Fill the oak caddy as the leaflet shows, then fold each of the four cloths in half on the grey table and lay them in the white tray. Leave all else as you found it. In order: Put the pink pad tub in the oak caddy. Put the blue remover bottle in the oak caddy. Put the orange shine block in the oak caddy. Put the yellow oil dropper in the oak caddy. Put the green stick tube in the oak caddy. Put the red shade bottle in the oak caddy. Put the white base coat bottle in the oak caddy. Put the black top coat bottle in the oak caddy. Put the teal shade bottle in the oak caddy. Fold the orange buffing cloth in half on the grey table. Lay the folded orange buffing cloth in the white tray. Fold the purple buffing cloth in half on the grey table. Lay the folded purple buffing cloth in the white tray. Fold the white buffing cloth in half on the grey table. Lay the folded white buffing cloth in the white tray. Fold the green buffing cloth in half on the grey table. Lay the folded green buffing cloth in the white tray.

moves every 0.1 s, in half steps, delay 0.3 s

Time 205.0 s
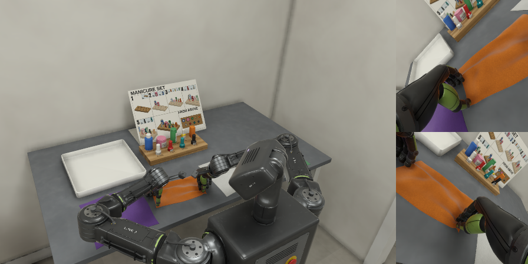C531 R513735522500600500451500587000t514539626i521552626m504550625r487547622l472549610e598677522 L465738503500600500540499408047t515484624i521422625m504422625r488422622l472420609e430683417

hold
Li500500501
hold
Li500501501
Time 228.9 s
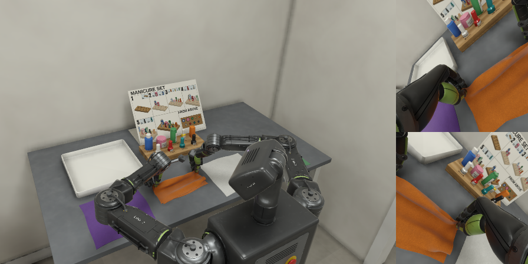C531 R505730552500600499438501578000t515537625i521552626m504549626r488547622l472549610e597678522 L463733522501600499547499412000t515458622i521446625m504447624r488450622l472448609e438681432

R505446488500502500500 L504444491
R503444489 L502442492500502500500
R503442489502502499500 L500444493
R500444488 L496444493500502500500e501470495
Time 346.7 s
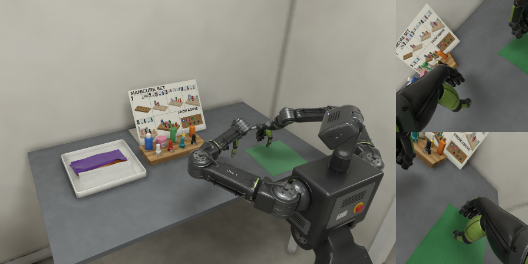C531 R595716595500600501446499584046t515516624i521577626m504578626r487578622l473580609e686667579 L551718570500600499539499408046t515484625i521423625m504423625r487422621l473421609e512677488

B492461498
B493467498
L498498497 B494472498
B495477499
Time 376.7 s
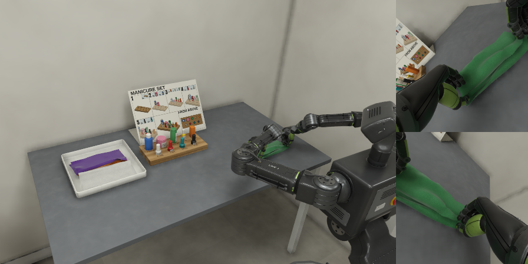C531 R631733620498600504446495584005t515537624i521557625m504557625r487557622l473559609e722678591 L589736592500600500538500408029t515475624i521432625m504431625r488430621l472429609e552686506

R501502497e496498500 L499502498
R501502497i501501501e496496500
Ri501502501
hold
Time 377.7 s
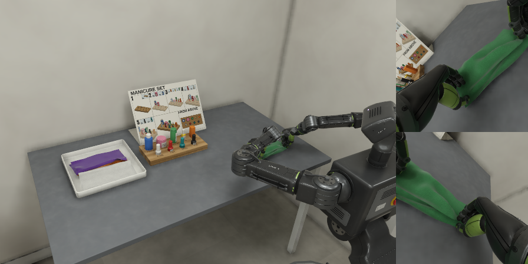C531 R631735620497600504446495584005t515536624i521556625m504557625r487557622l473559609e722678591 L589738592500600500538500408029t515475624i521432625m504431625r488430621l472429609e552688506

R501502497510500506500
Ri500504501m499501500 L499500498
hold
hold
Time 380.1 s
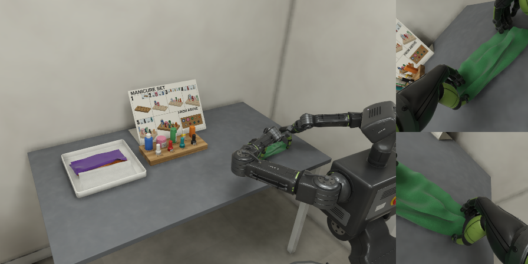C531 R627736625497600504446495584064t515507624i521586625m504586626r487587622l473588609e718679591 L589738591500600501538501408029t516473623i521430625m504428625r488433621l472431609e552688506

R498498501 Lt500503500m500501500
hold
hold
hold
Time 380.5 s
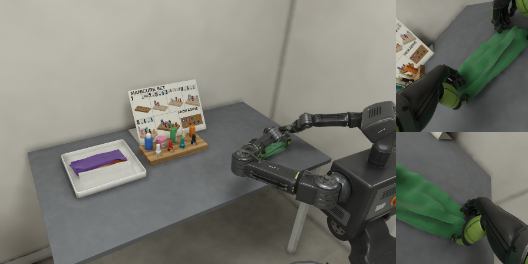C531 R627736626497600504446495584064t515507624i521586625m504586626r487587622l473588609e717679591 L589738591500600501538501408028t516473624i521430625m504429625r488434621l472433609e552688506

hold
R500494500499500498500t500505500i500497500m500499499r500494500l500494500 L501494497
R498492501t500512500i500494500m500497499 L499488498499500498500
R497490502t501518499i500491500m500495499r500494500l499495499 L499480498496500498500
R498492504t500498500i500501500m500499500r500502500l499503499 L501478495t500507501i500494501m500494501r500489500l500489500
R498494504m500501501 L507478489497500499500t500508501i500492501m500492501r500488500l500487500
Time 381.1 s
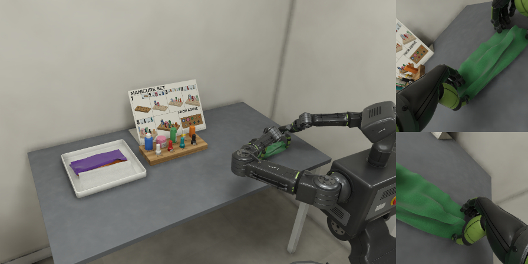C531 R626735627498600503446496584060t515509624i521585625m504585625r487583622l473584610e717679591 L589738591500600500538500408030t516475623i521430625m504430625r488435621l472433609e552688506

R498498504497500499500i500504500l500503500 L509482483495500499500i500494500r500490500
Rl500501500 Lm500497500
R500498500500500500500 L501494495
R501498497
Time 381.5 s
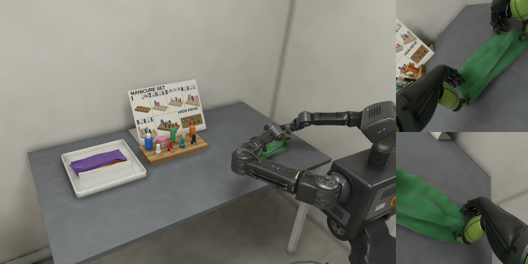C531 R626734628498600503446497584056t515512624i521583625m504583625r487583622l472585609e716679591 L590734590501600498538497408043t515482624i521424626m504424626r488425621l472422610e552686506

hold
hold
R500500500 L508498486497500499500
R498502501 L518498471495500499500
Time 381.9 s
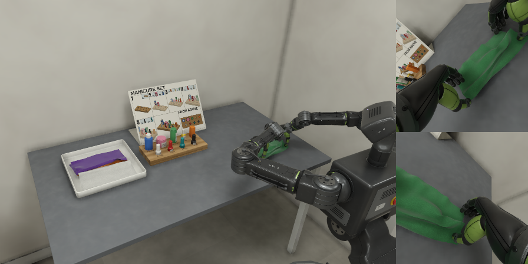C531 R625734628498600502446497584059t515510624i521584625m504584625r487584622l472586609e716679591 L590733589501600496538496408046t515483625i521423625m504422626r488423621l472420609e552685506

R500502500499500498500 L516500472496500498500
R502502499 L509508483
R500502500500500500500 L505514493
R500502500 L503516498
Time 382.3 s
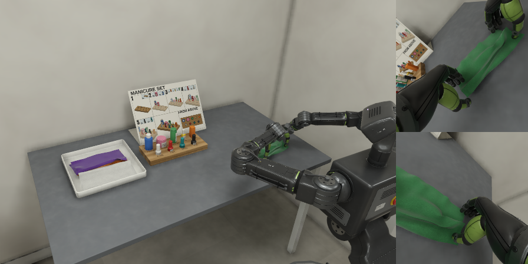C531 R625735628498600502446497584059t515510624i521584625m504584625r487584622l472586609e715679591 L592733586502600494538494408046t515483625i521423625m504422626r488423621l472420609e552685505

L502512499
R502500499 L502510499
L499506498
L499504498
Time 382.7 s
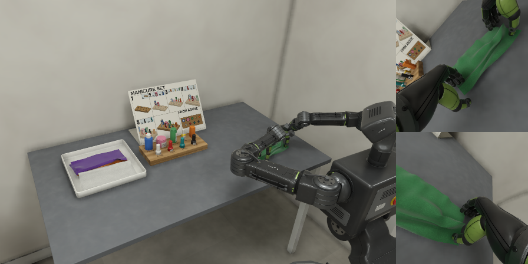C531 R625736628499600502446498584059t515509624i521583625m504584625r487584622l472586609e715679591 L593736584503600494538493408046t515483625i521423625m504422626r488423621l472420609e551686505

R501500497
hold
hold
Rm501500499
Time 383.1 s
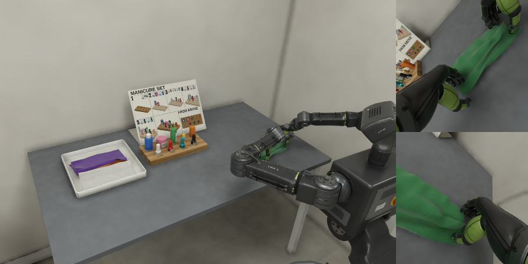C531 R625736628499600502446498584059t515509624i521583625m504584625r487584622l472586609e715680591 L593738584503600494538493408045t515483625i521423625m504423626r488423621l472420609e551687505

R502500499497500499500
Rt500501501m501500500 Li500499500
hold
Lm499500500
Rm499500500
Rt500493499i500507500m499507500r500507500l500507499
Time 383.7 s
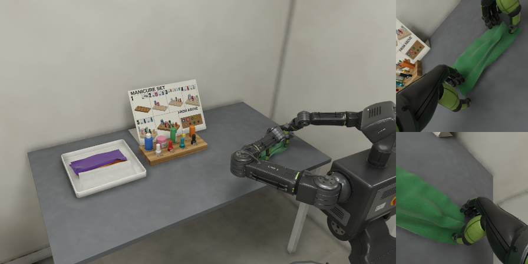C531 R625736628499600501446499584059t515510624i521584625m505584625r487584622l472586609e715680591 L593738584503600494538493408045t515483625i521423625m504423625r488423621l472420609e551687505

R502502496t500484499i500516500m499516500r500513500l500512497
R503502494t500482498i501517499m500514500
R504500491t500485499i501513499
R505498493t500494499
R503498494t500503500i500497500 Lm500499500
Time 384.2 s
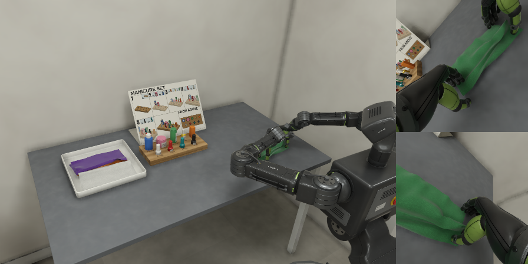C531 R625736628499600500446499584078t515501625i521595626m504595625r487594622l472595607e715680591 L593738584503600494538493408046t515484625i521423625m504423625r488423621l472420609e551687505

R502498492t500506501i499494501m500499501
R504498491i499495501
R505498493i500497500m500497500
R503498494i500498500m500496500 Lm501499500
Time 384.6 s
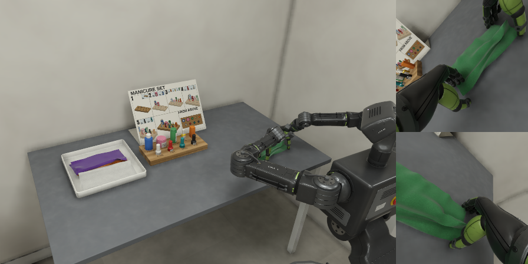C531 R626736627499600501446499584091t515494624i522600625m504600625r487597622l472598606e716680591 L593738584503600494538493408046t515484625i521423625m504423625r488423621l472420609e551687505

Rm500496500 Li501500500
R501498497
hold
hold
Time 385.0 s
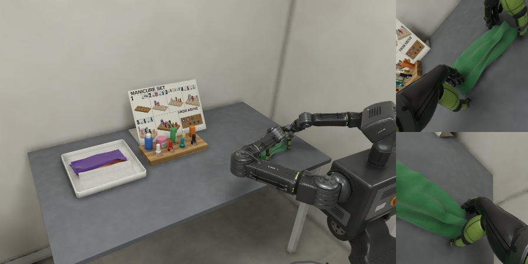C531 R627736626499600501446499584086t515497625i521597625m504598625r487597622l472598606e717680591 L593738584503600494538493408046t515484625i521423625m504423625r488423621l472420609e551687505

hold
R501494497 Lm499500501
R499490498m501498500 Li499500500
R499486498m500499500
R499488498m500501500
hold
Lm500499500
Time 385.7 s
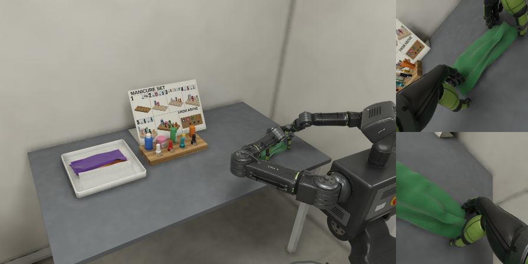C531 R627735626499600501446499584085t515497625i521597625m504596625r487597622l472598606e717679591 L593738584503600494538493408046t515484625i521423625m504423625r488423621l472420609e551687505

R502496499
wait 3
Rt500511500i500488500m500488500r500489500l500490503
R499496498l500489503
Rt500510500i500489500m500488500r500489500l500488502
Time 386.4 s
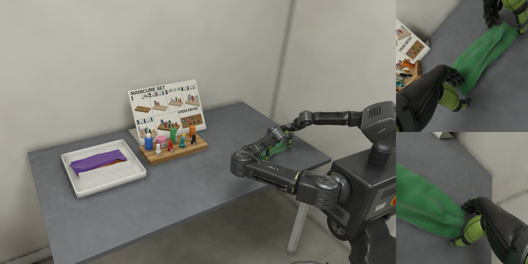C531 R627734626499600501446499584085t515497625i521597625m504597625r487597622l472598606e717679591 L593738584503600494538493408046t515484625i521423625m504423625r488423621l472420609e551687505

Rt500509500i500490500m500494500r500490500l499492500
Rt500509500i500495500m500495500r500495500
Rt500502500i500495500m500495500r500495500l500499499 Li501500500
Rt500502500l500500499
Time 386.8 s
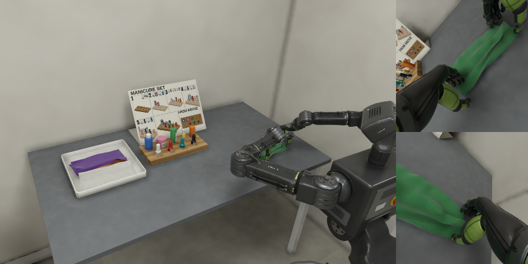C531 R627734626499600501446499584061t515508625i521584625m504584626r487585622l473583610e717679591 L593738584503600494538493408046t515484625i521423625m504423625r488423621l472420609e551687505

R502500499t500501500m500499500
R502502499t500511498i500494499m500498499
R502502499t500503500i500498500m500498500
R499504498i500501500m500499500 Li499500500
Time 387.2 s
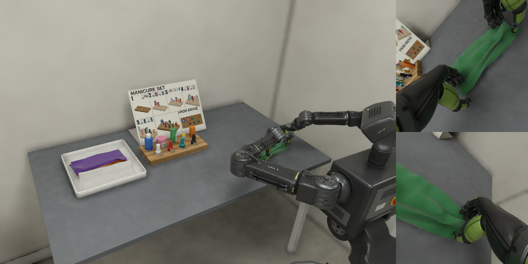C531 R627734626499600501446499584050t515513625i521578625m504578626r487579622l473580609e717679591 L593738584503600494538493408046t515484625i521423625m504423625r488423621l472420609e551687505

R499504498t500496500
R501504497t500498500
R502504499 Lm501499500
hold
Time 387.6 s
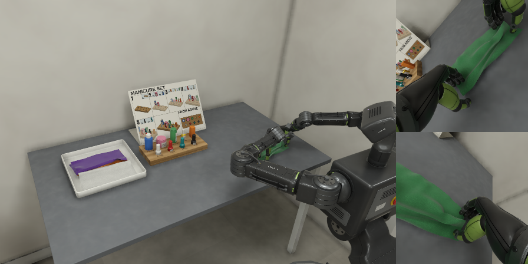C531 R627734626499600501446499584043t515518624i521575625m504577625r487578622l472580609e717679591 L593738584503600494538493408046t515484625i521423625m504423625r488423621l472420609e551687505

hold
R501500497m500501500 Lm500499500
Ri500501500
Li501500500
hold
Lm499500501
hold
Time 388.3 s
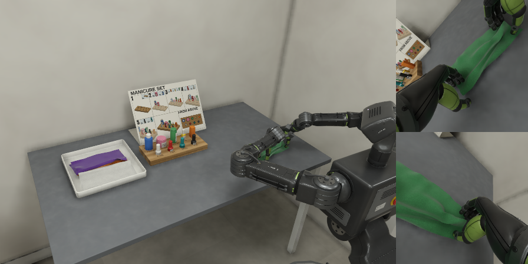C531 R627736626499600501446499584046t515516624i521577625m504577625r487578622l472580609e717680591 L593738584503600494538493408046t515484625i521423625m505422625r488423621l472420609e551687505

Rt500494500i500507500m499507500r500506500l500506500
R500500500t500479500i500522500m499522500r500517500l500514499
Rt500479499i500524499m499524499r500517500l500513498 Lm500499500
Rt500488499i501520497m500521498 Li499500500
Rt500498500i500505499l500503499
R500496500i500496501
R498496501t500502500i500493501m501494501
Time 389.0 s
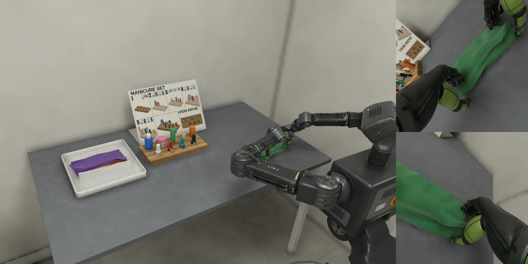C531 R627736626499600501446499584081t515499625i521596626m503595625r487593622l472593608e717680591 L593738584503600494538493408046t515484625i522423625m504423626r488423621l472420609e551687505

R498496504i500494501m501491502
R496498505m500492502
R496498505m500496501
R498498504m500497500
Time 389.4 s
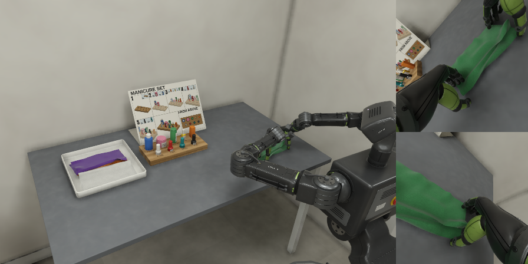C531 R626736626499600501446499584088t515498625i521598625m504604624r487596622l472595607e716680591 L593738584503600494538493408046t515484625i521423625m504423625r488423621l472420609e551687505

R498498504m500498500
R498498504
R496498505
R496500505
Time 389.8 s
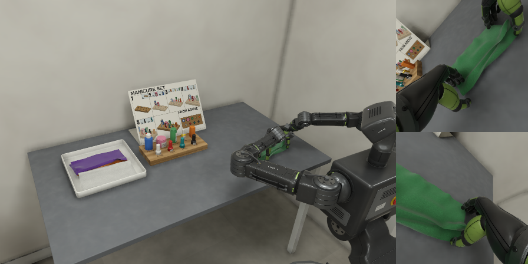C531 R626736627499600501446499584082t515499624i521595625m504596625r487596622l472596607e715680591 L593738584503600494538493408046t515484625i521423625m504423625r488423621l472420609e551687505

R498500504m500501500
R498498504m500502500
Rm500503500
R499500503m500503500
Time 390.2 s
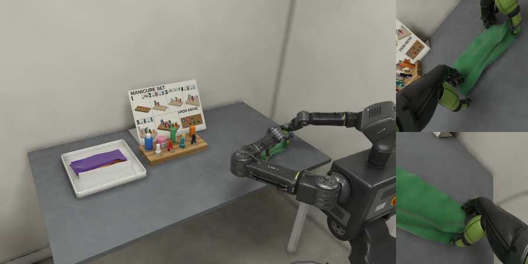C531 R625736629499600501446499584080t515499624i521595625m504593625r487596622l472596607e714680591 L593738584503600494538493408046t515484625i521423625m504423625r488423621l472420609e551687505

R500500500m500503500
hold
hold
Rm500503500
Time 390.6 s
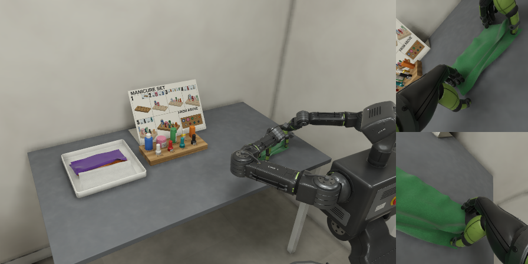C531 R624736629499600501446499584081t515499624i521595625m504594625r487596622l472596607e713680591 L593738584503600494538493408046t515484625i521423625m504423625r488423621l472420609e551687505

Rm500503501
R502496499t500511500i500490500m500491500r500492500l500492502
R502492499t500513500i500488500m500488500r500489500l500489502
R501486497t500507500i500495500m500493500r500494500l500495502
R501478495500498500500t501514500i500494500m500497500r500493500l500497500
R504476491500496500500t502529495i500485499m500493499r500493500l500496500e504486500
R510478485501496502500t500501500i500498500m500498500r500499499l500499500e513482499 Li501500500
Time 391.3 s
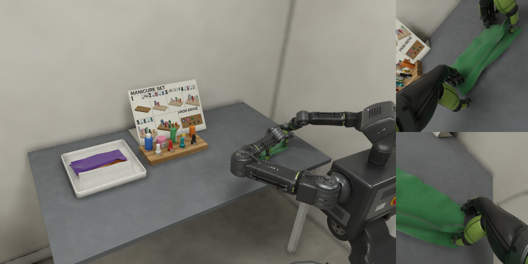C531 R624735630499600501446499584065t515507624i521587625m504587625r487589622l473588610e714680591 L593738584503600494538493408046t515484625i521423625m504423625r488423621l472420609e551687505

R517482477503494501500t499490501i500503500m500499500r500500499l500499499e522486499
R521488469503492501500t499484502r500501500l500501499
R521496465501492502500
R520500467501494502500 L502500499i499500500
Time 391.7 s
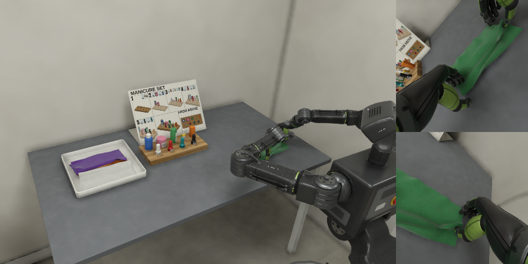C531 R625731628499600501444499583036t516527623i521576625m504581625r487582622l473584610e715677591 L593738584503600494538493408046t515484625i521423625m504423625r488423621l472420609e551687505

R518502471500496500500 L502500499503500501500
R512506477500496500500 L501500497504500502500
R507510484500496500500 L501500497505500501500
R504512491 L501500497505500501500
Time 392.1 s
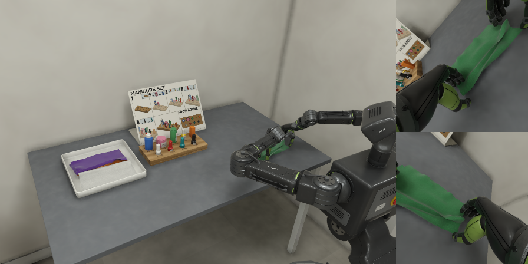C531 R630730621498600503440497580056t515511625i521582625m504582625r487583622l473585609e722677591 L593738584503600494538493408046t515484625i521423625m504423625r488423621l472420609e551687505

R503514494 L501500497504500502500
R502514496 L501500497504500502500
R502510499
R500506500 L501500497503500501500m501500500
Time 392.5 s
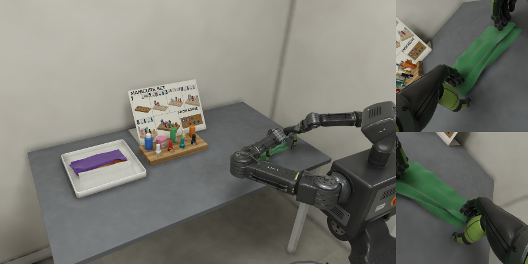C531 R631733618498600503438497579056t515511625i521582625m504582625r487583622l473585609e725678591 L593738584501600498538497408046t515484625i521423625m504423625r488423621l472420609e551688504

R500504500 L501500497504500502500
R501502497
R501500497 L501500497503500501500
R502500499
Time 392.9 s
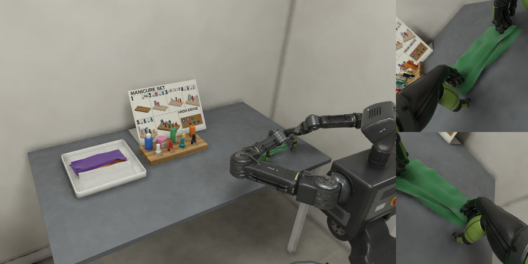C531 R632735618498600503438497579056t515511625i521582625m504582625r487583622l473585609e725679591 L593738584500600500538500408046t515484625i521423625m504423625r488423621l472420609e551688503

Lm499499500
hold
Lt499500500
hold
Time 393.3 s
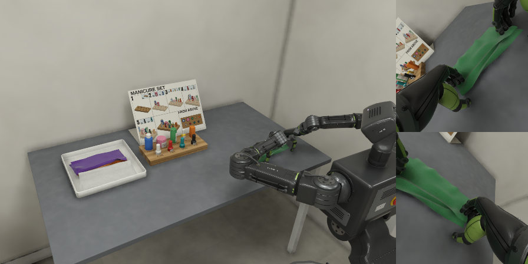C531 R632736618498600503438497579056t515511625i521582625m504582625r487583622l473585609e725680591 L593738584499600502538502408046t515483624i521423625m504422625r488423621l472420609e550689503

Lt499501500
Rm500500501
R499498498496500498500
R500496500494500497500 Lm500500501
R498496501493500495500
R498498501494500494500
R497498502
R496498505
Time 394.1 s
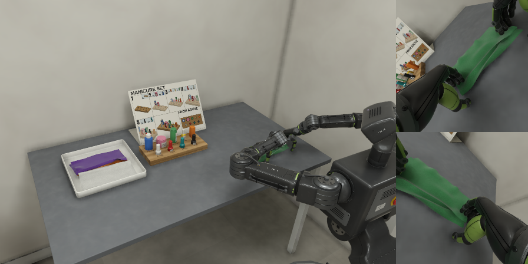C531 R632736618499600500438499579056t515511625i521582625m504582626r487583622l473585609e724679591 L593738584499600502538502408046t515484624i520423625m504422625r488423621l472420609e550689503

R495500507m499502500
R493500508
R493498508 Lt501500500
R492498509m500503500 L500500500m500500499
